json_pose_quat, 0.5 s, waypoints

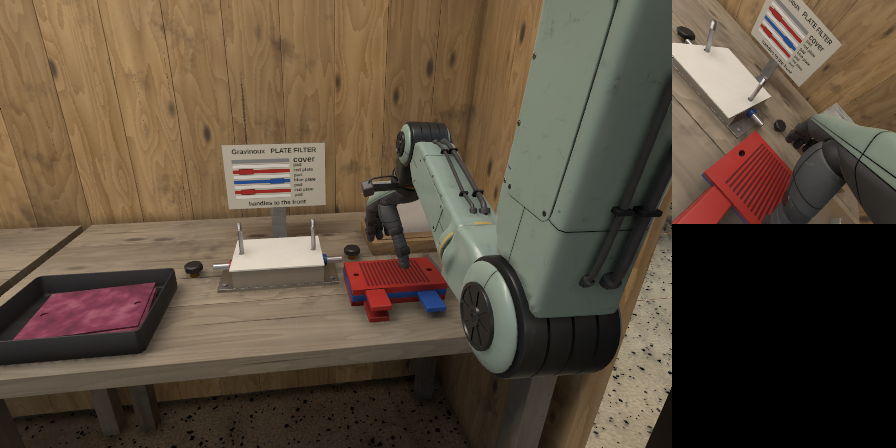R 301 -420 924, -10 -3 -99, 61 -79 -3, 115, tips 19 -18 145, 27 130 147, 5 131 147, -16 131 143. Base. Camera 158 280 1261, 32 -87 -37, -94 -35 0
{"arm": {"position": [0.301, -0.420, 0.924], "rotation": [0.000, -0.945, -0.324, 0.053], "gripper": 0.115, "thumb": [0.019, -0.018, 0.145], "index": [0.027, 0.130, 0.147], "middle": [0.005, 0.131, 0.147], "ring": [-0.016, 0.131, 0.143]}, "base": [0.000, 0.000, 0.000]}

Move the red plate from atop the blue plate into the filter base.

{"arm": {"position": [0.287, -0.432, 0.886], "rotation": [-0.003, -0.971, -0.239, -0.002], "index": [0.027, 0.131, 0.147], "middle": [0.005, 0.131, 0.148], "ring": [-0.016, 0.132, 0.143]}}
